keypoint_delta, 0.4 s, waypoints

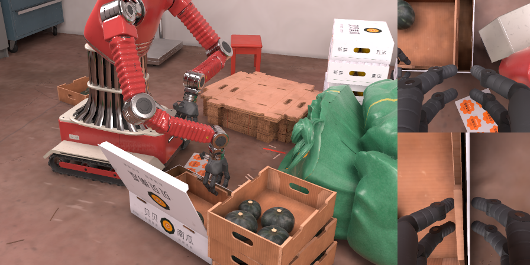R 72 1046 1564, 0 100 0, 69 0 72, 20, tips 18 -18 146, 18 18 146, -18 18 147, -18 -20 146. L -67 880 1713, -21 93 -29, -73 5 69, 16, tips 18 16 146, 18 -16 147, -18 -16 146, -18 16 147. Camera 1132, 0 45 89, 100 0 0

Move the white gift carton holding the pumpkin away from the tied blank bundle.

R500500500506500506495500494t500502500i500494500m500494500r500504500 L500500500503500497497500503t500500499i500500499m500500500r500500500
